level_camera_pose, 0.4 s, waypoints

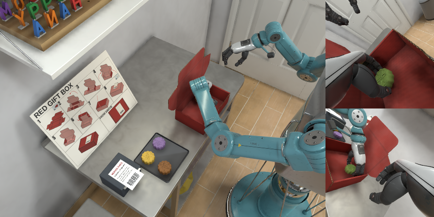R 317 943 979, -21 98 2, -98 -21 7, 36, tips 15 21 124, 21 72 125, 4 72 126. L 187 1078 887, -12 99 8, -46 2 -89, 48, tips 15 -15 125, 21 -77 125, 4 -77 125. Base. Camera 1116, 0 80 60, 100 0 0
R579736495479598502402479507036t500500500i500500500m500500500 L547769472488599508454502411048t500500500i500500500m500500500 B500500500

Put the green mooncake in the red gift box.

R579736495479598502403479507035i500499500 L547773472487599509454502411033t501489499i500507499m500505499
